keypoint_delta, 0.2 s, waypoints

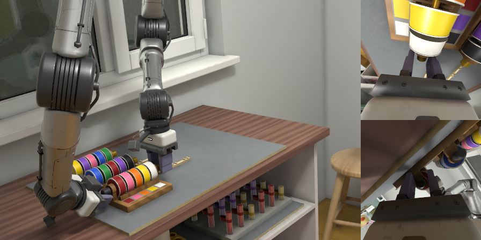R -255 581 1221, 40 46 79, -61 -51 61, 31. L -108 573 1363, -1 100 0, -71 0 70, 30. Camera 628, -3 31 95, 100 10 0

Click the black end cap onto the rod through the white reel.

R491498491500501500500501500 L502490503500499500501499501
